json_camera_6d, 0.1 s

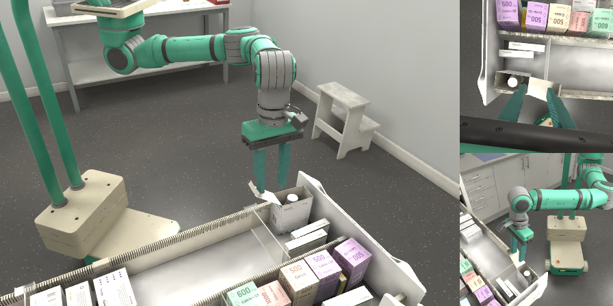R 98 74 815, 4 87 49, -92 22 -31, 46. Camera 703, 1 -81 -59
{"arm": {"position": [0.098, 0.074, 0.815], "rotation": [0.382, 0.444, -0.810, -0.923, 0.220, -0.315], "gripper": 0.046}}

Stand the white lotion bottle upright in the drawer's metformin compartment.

{"arm": {"position": [0.088, 0.089, 0.821], "rotation": [0.363, 0.450, -0.816, -0.931, 0.206, -0.301], "gripper": 0.046}}
